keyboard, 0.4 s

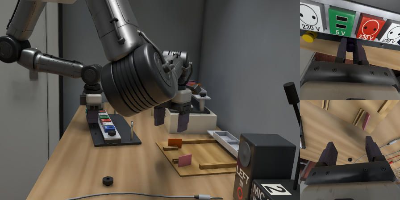R 73 239 799, 0 100 0, 79 0 -61, 69. L -204 318 1072, 0 100 0, 29 0 -96, 19. Camera 362, 1 21 98, 100 -6 0

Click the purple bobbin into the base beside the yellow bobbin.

L> f10 s1 x19
